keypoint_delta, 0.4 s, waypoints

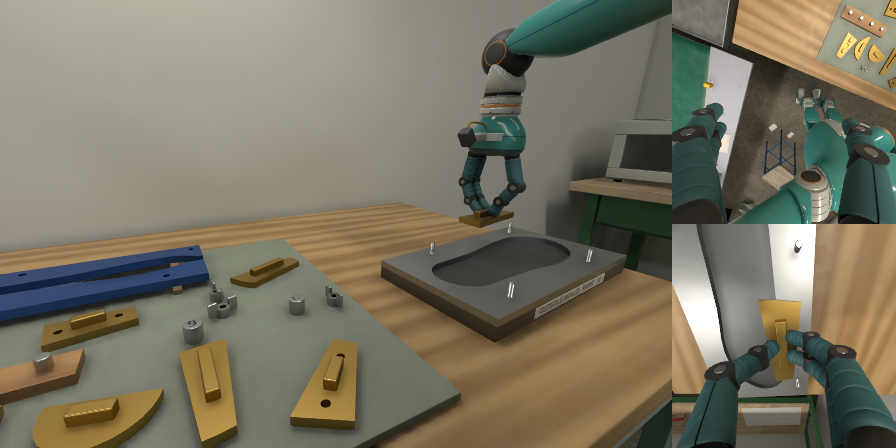R 261 125 546, 0 100 1, -53 -1 85, 6, tips 0 -14 145, 12 9 146, -12 10 145. L -387 -248 -177, 0 100 0, 70 0 72, 126, tips 0 75 145, 12 -74 147, -12 -74 147. Base. Head -46 16. Camera 1069, 0 28 96, 100 0 0

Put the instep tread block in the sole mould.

R525501483506500516495501482t500523488i500479490m500483491 L500500500 B500500500
